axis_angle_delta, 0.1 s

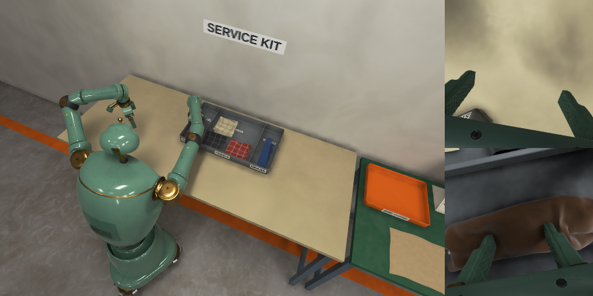R 710 -110 33, 0 -1 -100, -100 0 0, 64. L 463 176 203, 7 -5 -100, 69 72 1, 110. Base. Camera -350 -621 1287, 60 17 -78, 36 -93 7

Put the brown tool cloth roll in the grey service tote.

right position: 0.1 -0.6 -0.2; rotation: -0.64 0.76 0.08 0.2
left position: 0.1 0.0 0.0
base: 0.0 0.0 0.0
